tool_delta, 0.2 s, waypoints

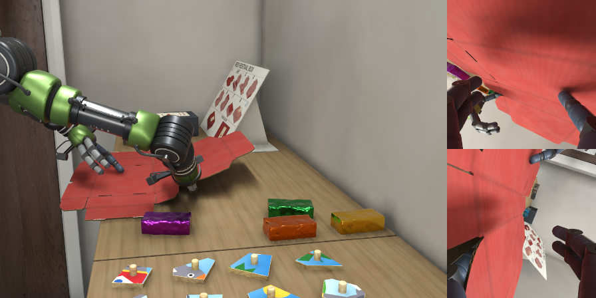R -108 325 1071, -18 22 96, -45 -89 12, 86, tips 0 -52 146, 12 51 147, -12 51 147. L -293 357 1138, 71 63 -31, 12 32 94, 106, tips 0 61 146, 12 -62 146, -12 -62 147. Base. Camera 394, 0 26 97, 100 0 0

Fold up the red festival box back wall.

R529570476471486469485t500505500i500501500m500501500 L510503505503502496508t500508498i500499501m500500500 B500500500
